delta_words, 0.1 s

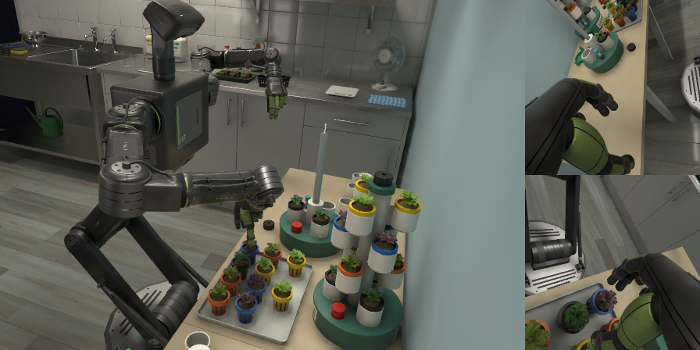R -12 594 870, 3 100 1, -33 0 95, 64, tips 14 7 124, 23 86 125, 7 86 125, -10 40 66, -21 39 60. L 61 472 1534, 0 100 -1, -19 1 98, 61, tips 15 -8 124, 23 -85 125, 7 -85 125, -10 -40 66, -21 -39 60. Base. Camera 734, 2 44 90, 100 -6 0

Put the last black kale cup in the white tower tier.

R left 10 down 32 near 13 tipnear 1 ccw 2 tipleft 2 close 1t500500500i500501500m500500500r500500500l500501499 L right 0 open 1t500500500i500499500m500500500r500500500l500500500 B500500500
